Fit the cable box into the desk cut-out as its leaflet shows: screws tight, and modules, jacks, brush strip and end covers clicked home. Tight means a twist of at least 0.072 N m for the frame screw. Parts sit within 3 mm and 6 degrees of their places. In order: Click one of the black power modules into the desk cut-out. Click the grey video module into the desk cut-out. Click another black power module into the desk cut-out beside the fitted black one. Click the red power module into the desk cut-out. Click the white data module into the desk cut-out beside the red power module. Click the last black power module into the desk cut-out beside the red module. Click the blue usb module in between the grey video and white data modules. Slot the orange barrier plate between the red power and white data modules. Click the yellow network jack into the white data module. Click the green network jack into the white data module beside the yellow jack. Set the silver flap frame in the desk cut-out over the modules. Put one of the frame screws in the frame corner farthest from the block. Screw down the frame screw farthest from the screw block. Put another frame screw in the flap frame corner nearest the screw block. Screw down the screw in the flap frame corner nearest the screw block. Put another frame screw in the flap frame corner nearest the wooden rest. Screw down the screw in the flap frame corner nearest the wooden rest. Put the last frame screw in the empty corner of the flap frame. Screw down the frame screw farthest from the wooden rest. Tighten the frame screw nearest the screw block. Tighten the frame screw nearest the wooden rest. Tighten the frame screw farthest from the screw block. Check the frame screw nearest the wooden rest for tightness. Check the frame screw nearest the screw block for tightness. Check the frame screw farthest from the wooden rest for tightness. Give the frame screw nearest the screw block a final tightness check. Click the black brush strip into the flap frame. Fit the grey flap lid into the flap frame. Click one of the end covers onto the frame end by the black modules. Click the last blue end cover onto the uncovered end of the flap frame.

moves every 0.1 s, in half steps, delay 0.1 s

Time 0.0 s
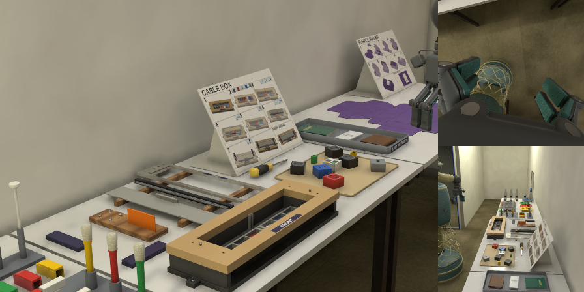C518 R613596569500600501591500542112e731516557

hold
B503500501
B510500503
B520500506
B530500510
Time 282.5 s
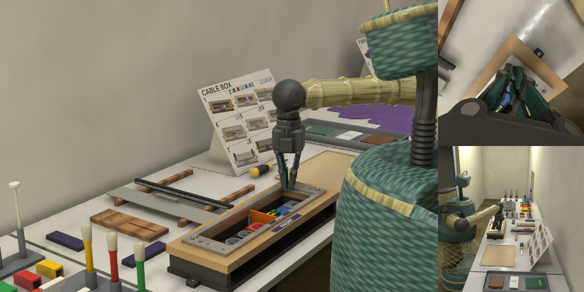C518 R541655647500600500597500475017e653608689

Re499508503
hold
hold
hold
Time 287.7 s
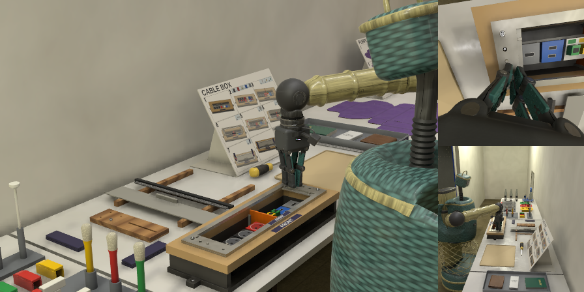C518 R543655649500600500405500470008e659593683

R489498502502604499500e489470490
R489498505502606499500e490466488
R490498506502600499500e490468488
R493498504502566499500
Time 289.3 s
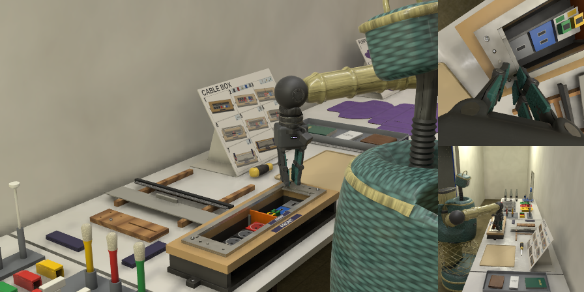C518 R543653650500600500407500464018e659595683

R508500505498400501500
R506500506498400501500e504532510
R502500506500400500500e499530510
R503500508500400500500
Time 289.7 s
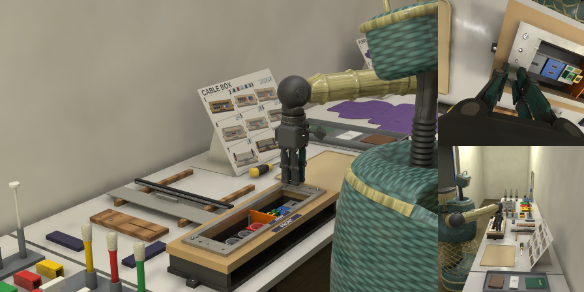C518 R545653651500600500458500409018e660601685

R502498506500400500500
R500500507499400498500e496524509
R496502509499400498500
R494500509498400501500
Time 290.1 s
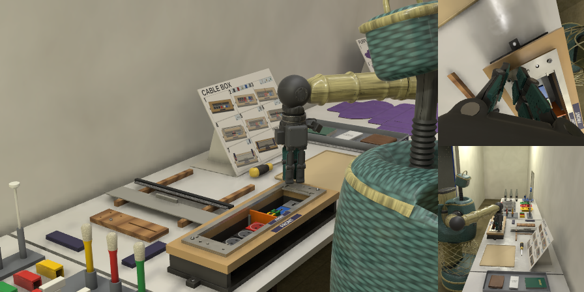C518 R545653653500600500523500403018e660604686

R494498506498400501500e494524509
R493500504500400500500e489524509
R492502505500400500500e488520507
R492500503500400500500e488518507
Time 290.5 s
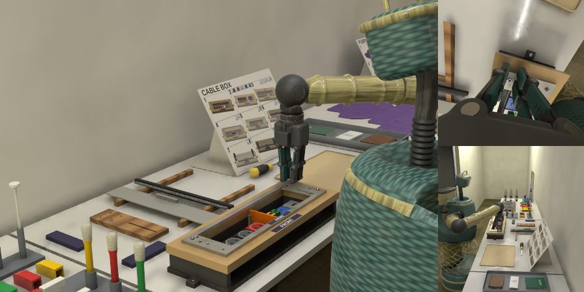C518 R544653654500600500585500447018e659609688

R490500499500400500500e486520509
R490502499500400500500e484522508
R491504496498396501500
R490504495498396501500
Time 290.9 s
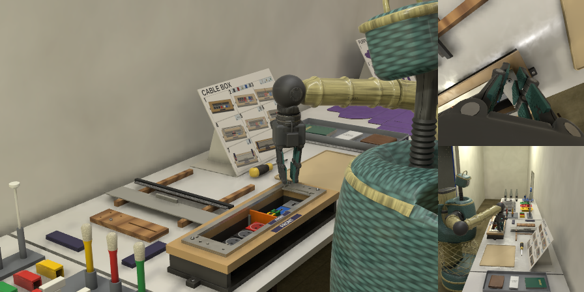C518 R542654655500600500595500530018e655615690

R491504494500396500500
R493504493500394500500e485522507
R495502492500396500500e488524507
R497502492500402500482e489518505
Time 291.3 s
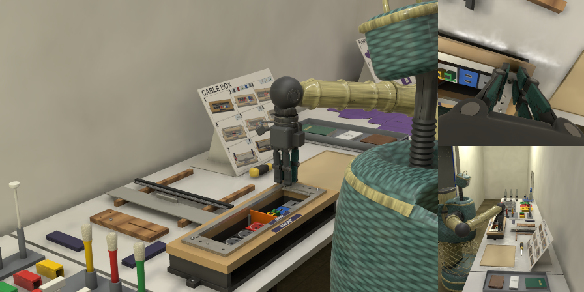C518 R540654653500600500553500585018e653618691

R498500494500436500500
R499500498500484500500
R499498503500540500500
R502498506500582500500
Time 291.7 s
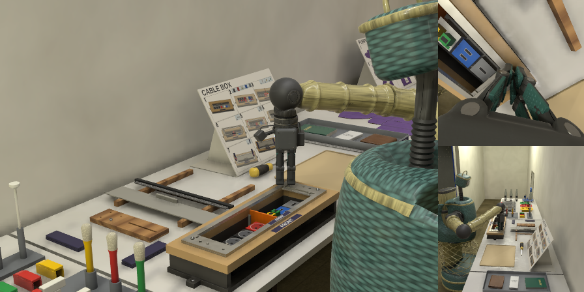C518 R540655652500600500514500599008e652619691

R504498507502600499500e510486496
R506498506502606499500e510490496
R508498505500606500500
R507498503500604500500
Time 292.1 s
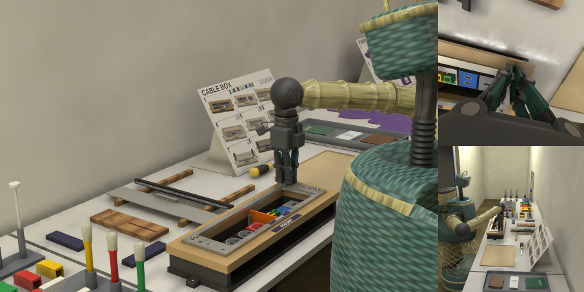C518 R541655654500600500579500562007e655616690

R508498502502604499500
R509498499502602499500e510484494
R508498497502600499500e508486495
R507500496500600500500e510482494
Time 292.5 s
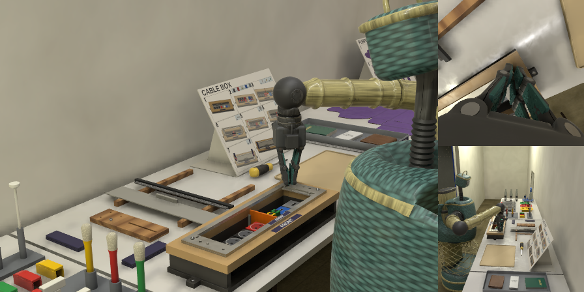C518 R543655655500600500600500497007e657613689

R506500494500600500500e510482494
R505500492500602500500e507480493
R504500491500600500500e505480492
R502500492502600499500e503480493
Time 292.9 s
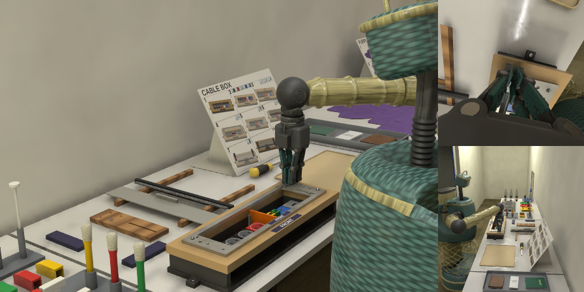C518 R545655654500600500563500422007e660608687

R501500490500600500500
R498500489500600500500
R496500490500600500500e498478494
R495500492500600500500e497480495
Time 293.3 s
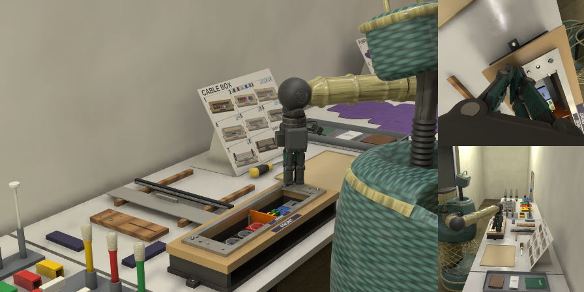C518 R545655652500600500501500400007e660604686

R493500493500600500500e493476493
R491500494502602499500e493474493
R491500494502602499500e493474493
R491500496502600499500e493474493
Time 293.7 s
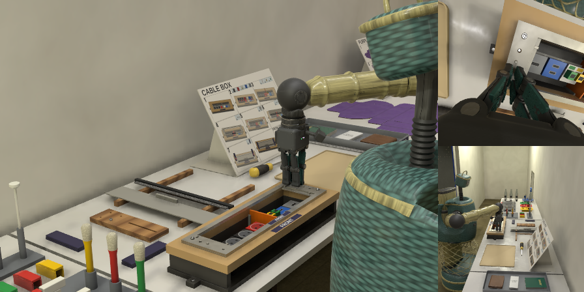C518 R545655650500600500431500428007e660599684

R489500498503600501500e492472491
R488500500503602501500e492472491
R489500502502604499500e492470491
R490500504502606499500e491470489
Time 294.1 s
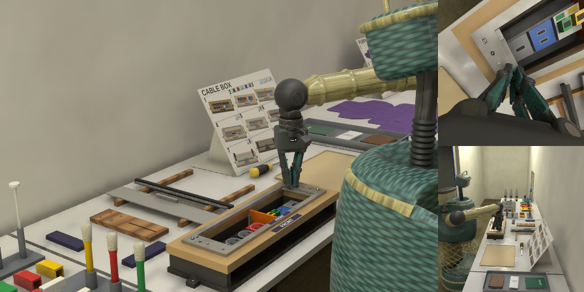C518 R542655649500600500400500507007e658591682

R490500504502602499500e493470488
R493500504502568499500e495478492
R497500502502526499500e496492498
hold
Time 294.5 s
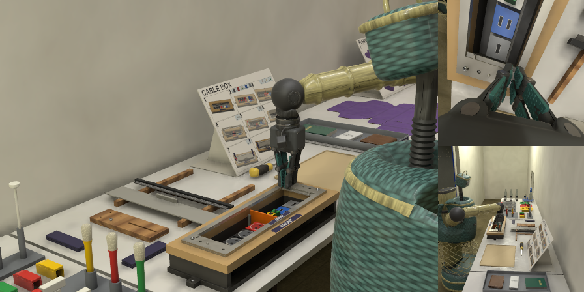C518 R541655650500600499421500561007e657587680

hold
R500500500500496500510
R500498500500488500500
R503496498501452502500
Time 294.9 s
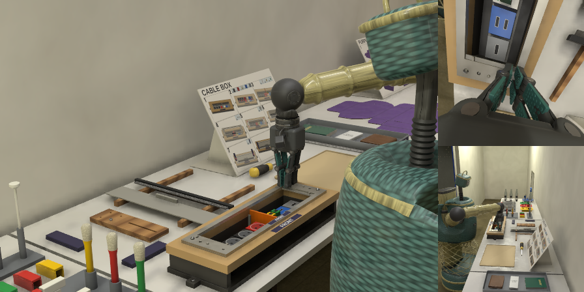C518 R541655650500600499421501562018e657587680

R507494496500414500500
R510492496500398500500e506528510
R509494499500396500500e507532512
R508498502498396501500e506530510
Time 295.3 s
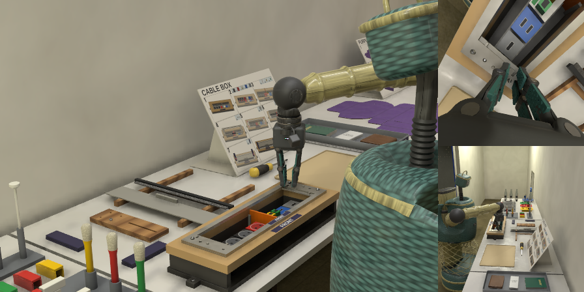C518 R542653649500600500400500503018e658592682

R507498500498398501500
R508500502500400500500e508528509
R508500505500400500500
R504502507500400500500
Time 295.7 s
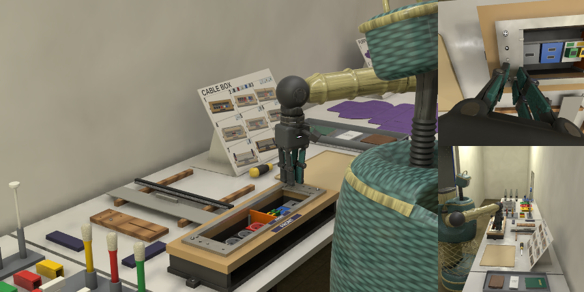C518 R544653650500600500427500432018e660598684

R503500508500400500500e501528509
R502500506499400498500e500532512
R501500509497400499500
R498500508498400501500
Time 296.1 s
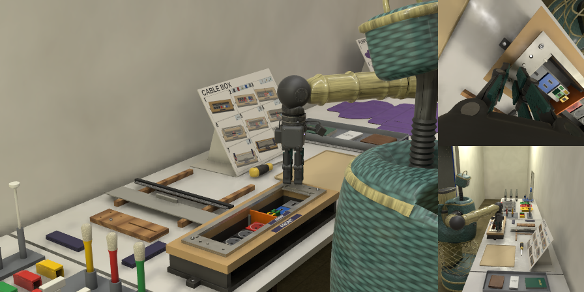C518 R545653652500600500486500401018e660603686

R497500507500400500500e495522508
R495500508500400500500
R494500509500400500500
R493498504500400500500e491520508
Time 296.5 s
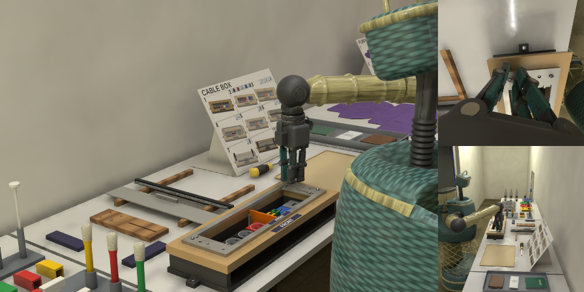C518 R544653654500600500566500425018e659608687

R492500503500400500500e489524509
R490502504497400499500e489524509
R491502501497400499500e485518507
R490502499500398500500e485518507
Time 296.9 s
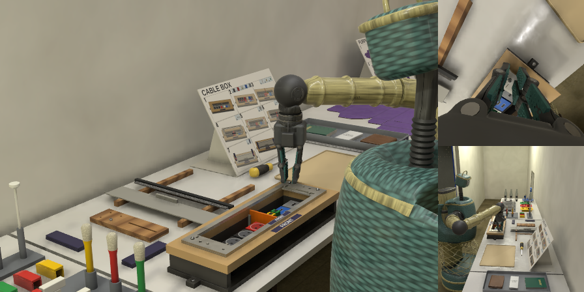C518 R543653655500600500598500482018e657612689

R491504496501396502500e485520507
R491504494500396500500e485518507
R491504494500396500500e485520507
R493502493500396500500e487520506
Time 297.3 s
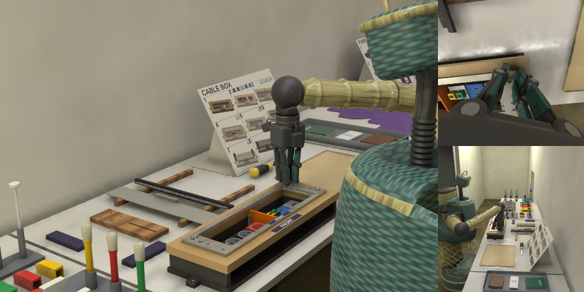C518 R541654654500600500576500565018e653618691

R495502492499396498500e490516506
R496500490498400501483e489520505
R497500495498436501500e495514503
R500500500500484500500
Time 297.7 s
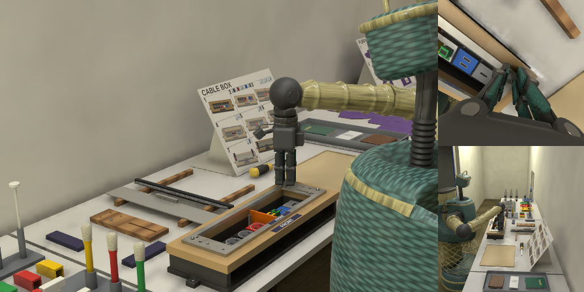C518 R540655652500600500512500599009e651621692

R501500502502540499500
R502500506502584499500
R504500507502602499500e511482495
R506500506500606500500e511488495
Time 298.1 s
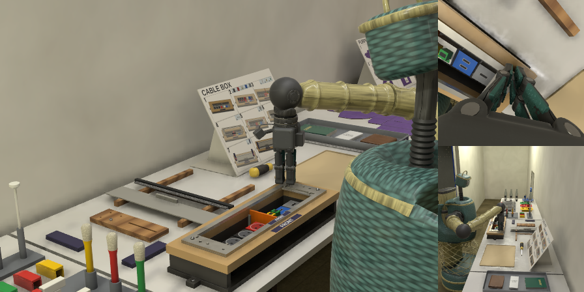C518 R540655653500600500539500592007e652619691

R508500505500604500500e513486494
R508500502502606499500e513482494
R509500499502606499500
R508500497502602499500
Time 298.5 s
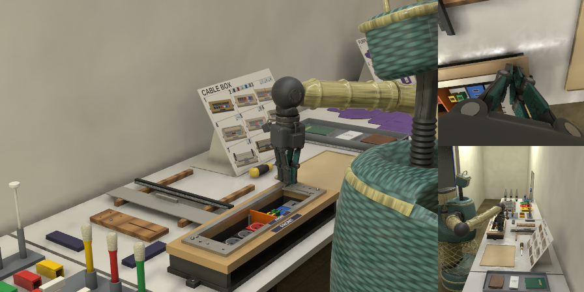C518 R542655655500600500596500526007e656614690

R508500497500600500500e510486494
R508500495500602500500
R507500493500602500500
R505500492500600500500e507482493
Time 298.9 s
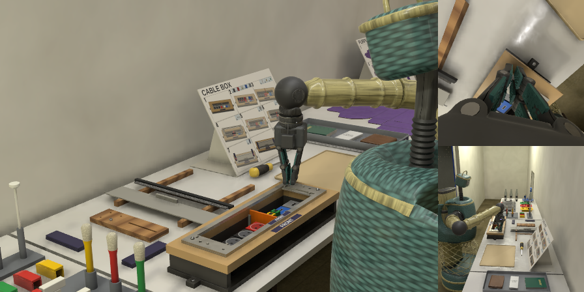C518 R544655655500600500592500460007e658612688

R504500491500600500500e506484494
R501500490500600500500e503480493
R500500488500600500500e503478493
R498500489500602500500e500478493
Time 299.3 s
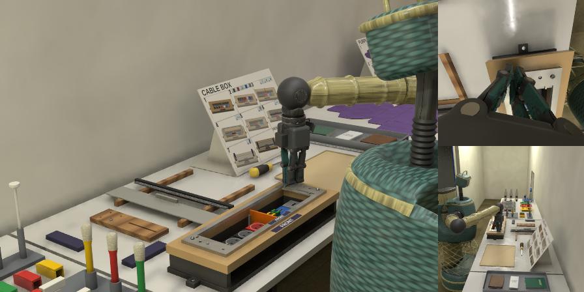C518 R545655653500600500529500404007e660606687

R496500490500600500500e498478494
R494500490502600499500e497476495
R492500491502602499500e496472493
R493500493500602500500e495474492
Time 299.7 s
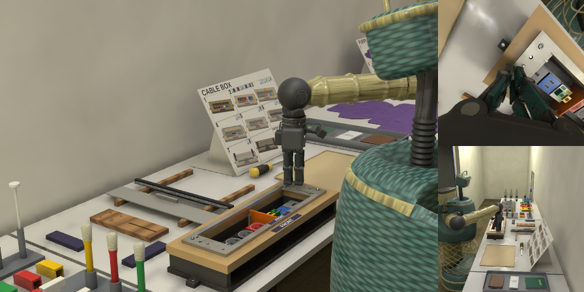C518 R545655651501600500454500411007e660601685

R491500494501600502500e496478493
R490500495503600501500e493474493
R489500498502600499500e490472492
R488500500502602499500e492470491
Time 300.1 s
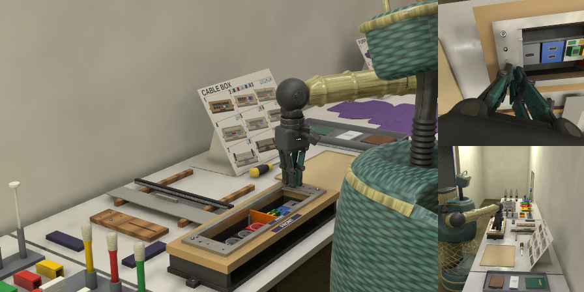C518 R543655649500600500405500468007e658595683

R489500502503604501500e494470490
R490500504503606501500e495470489
R490500504502602499500e494470490
R493500504502570499500
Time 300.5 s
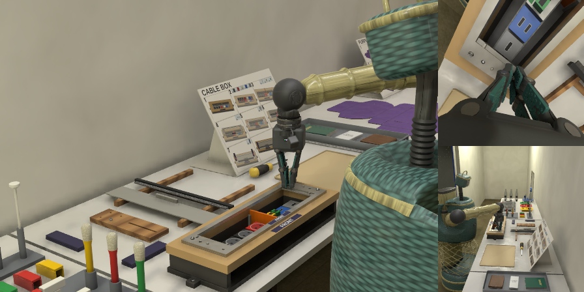C518 R541655650500600500411500545007e657589681

hold
R500500500500504500500
hold
R500500500500500500510
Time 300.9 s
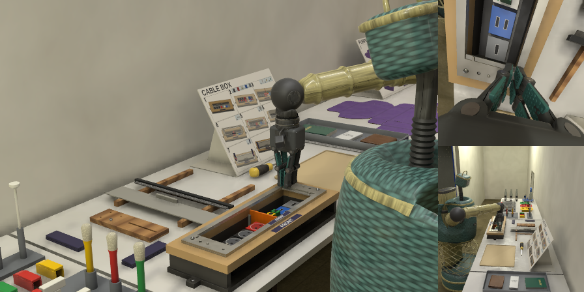C518 R541655650500600500422500563007e656588681

R500500500500498500500
R500500500500494500500
R503498498500460500500
R507494496500420500500e505522508
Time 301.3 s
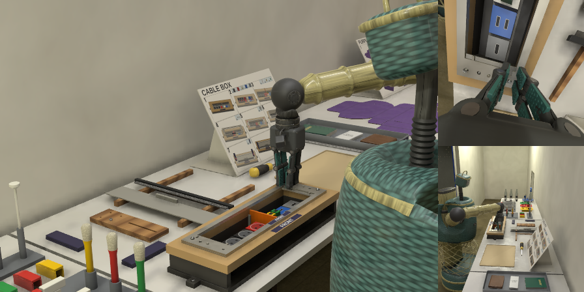C518 R541655650500600500421500562017e657588681

R508492497500402500500e506530510
R506496498498400501500e506528510
R508498497498398501500
R507498500500398500500e506528510
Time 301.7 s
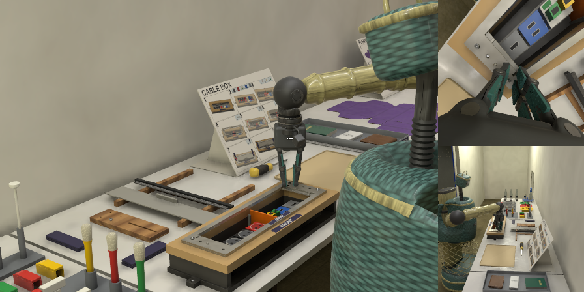C518 R543653650500600500401500489017e658594683

R509500504500400500500
R508500505497402499500
R506498506498400501500e504526507
R502500506500400500500e501528509
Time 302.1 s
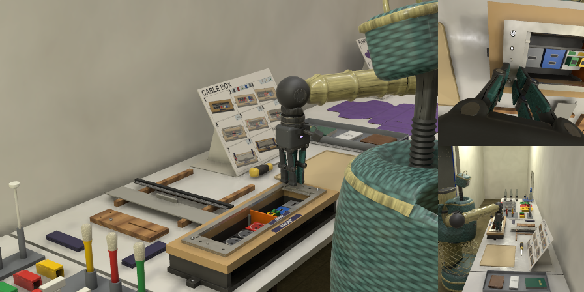C518 R544653650500600500430500429017e660599684

R503502508500400500500
R503500508500400500500
R500498507500400500500e498524508
R495500508500400500500
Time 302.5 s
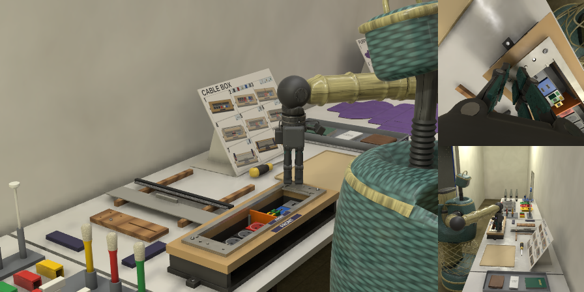C518 R545653652500600500499500400017e660604686

R496502509497400499500
R495500508497400499500e494524509
R492498505500400500500e489522509
R490502504500398500500e488518507
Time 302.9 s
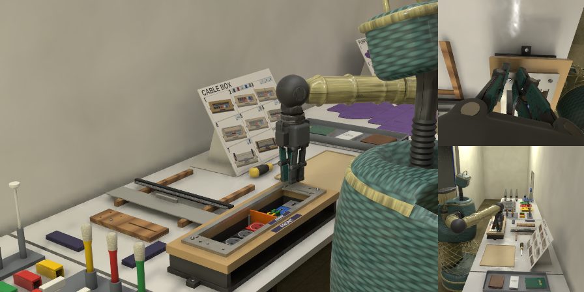C518 R544653654500600500575500434017e658610688

R492500503500400500500e491522508
R491500501500400500500
R490502499500400500500
R491504496498398501500e487520506
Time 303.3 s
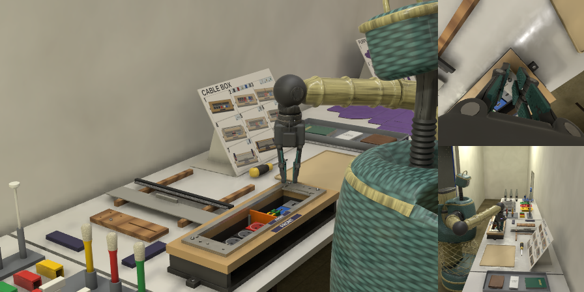C518 R542653655500600500600500496017e656613689

R492504495498396501500e485524507
R492506495500396500500e483520506
R491504494500396500500e485520507
R495502492500396500500e487520506
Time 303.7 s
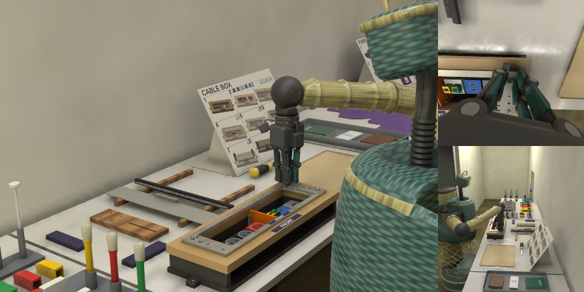C518 R540655654500600500566500575017e652619691

R496500490500396500483e489516505
R497500492500424500500e492510503
Re498504501
R500500500500522500500
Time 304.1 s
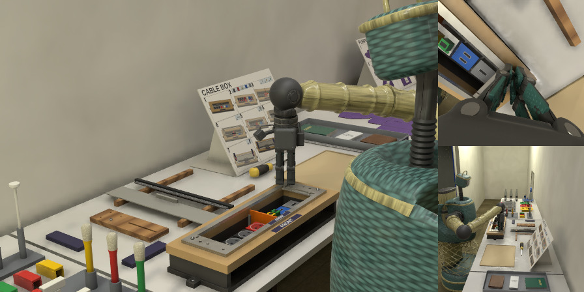C518 R540655652500600500511500599008e651621692

R500500504500570500500
R504500507500598500500e511486495
R504500507500606500500e511488495
R506500506500608500500e513484494
